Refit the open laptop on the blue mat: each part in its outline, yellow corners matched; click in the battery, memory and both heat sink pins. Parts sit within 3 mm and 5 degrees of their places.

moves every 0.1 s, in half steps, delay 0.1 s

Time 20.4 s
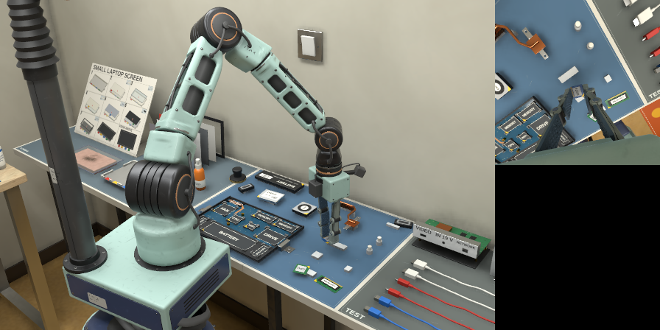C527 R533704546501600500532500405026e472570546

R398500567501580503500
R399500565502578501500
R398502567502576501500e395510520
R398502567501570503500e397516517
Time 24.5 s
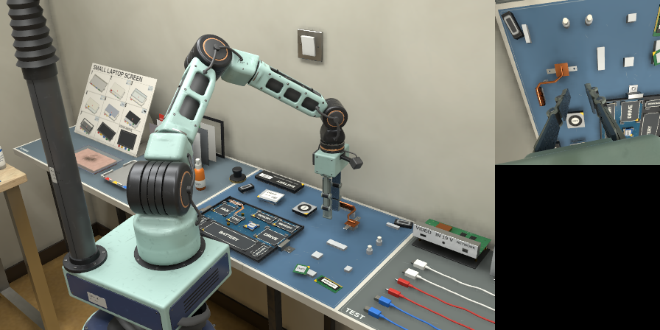C527 R551703572499600500447499415037e478593559

R626500495501490498500e595558477
R629500494501490498500
R616502497501492498500
R605504498504494497500
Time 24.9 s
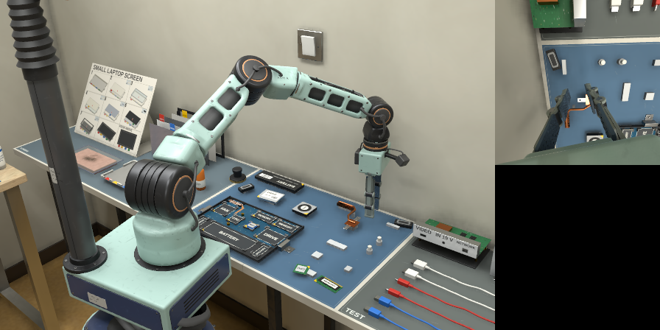C527 R576703571499600499453498412037e496604555

R580512498504496497500
R552518500
R495498504498500504500
hold
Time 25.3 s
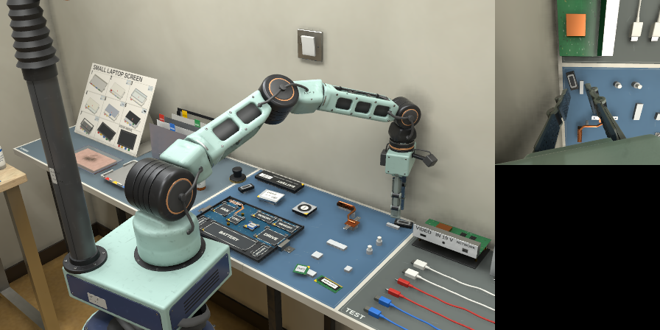C527 R590704571500600500455500411037e508612548

hold
hold
hold
R495500493499486497527
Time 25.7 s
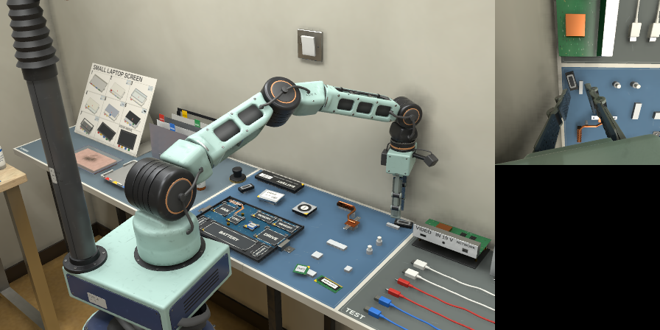C527 R590704570499600499455499411037e509613547

R490500484498468495500
R491498482497446487500
R498498483498428483500
R505498494498416481500
